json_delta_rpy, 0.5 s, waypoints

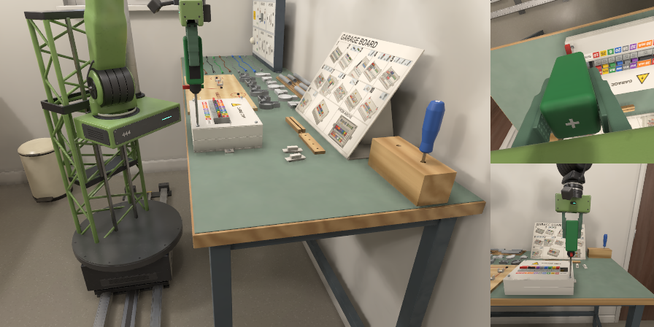R 598 -155 230, 0 0 -100, -70 71 0, 41. Base. Camera 1152 -794 377, -48 76 -45, 84 54 0

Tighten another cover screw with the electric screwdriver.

{"arm": {"position": {"x": 0.2, "y": 0.2, "z": -7.5}, "rotation": {"roll": 0.3, "pitch": 0.2, "yaw": -0.9}, "grip": 0.31}, "base": {"forward": -0.1, "left": 0.3, "turn_left": 0.0}}
